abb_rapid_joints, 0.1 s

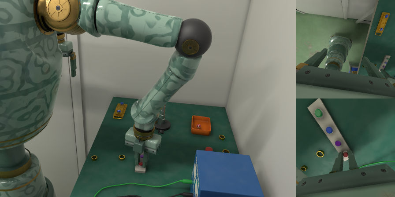R joints -19 89 -58 118 33 -35 87, 94 -437 25, 0 2 -100, -17 -99 -2, 16. L joints 64 2 -82 109 114 -132 150, 280 -55 238, 0 0 -100, 0 -100 0, 110. Torso joints 495. Base. Camera -613 -570 673, 86 15 -48, 20 -98 6
T_ROB_R: MoveAbsJ [-18.6,89.4,-57.5,118.2,33.1,-34.8,87.4], vmax, fine, tool0;
T_ROB_R: g_MoveTo 16.2;
T_ROB_L: MoveAbsJ [64.2,2.5,-81.8,109.4,114.1,-132.3,150.2], vmax, fine, tool0;
T_ROB_L: g_MoveTo 110.0;
Set_torso [494.6];
Set_base [0.0,0.0,0.0];

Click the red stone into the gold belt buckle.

T_ROB_R: MoveAbsJ [-18.8,92.3,-57.7,120.9,32.2,-34.5,89.5], vmax, fine, tool0;
T_ROB_R: g_MoveTo 0.2;
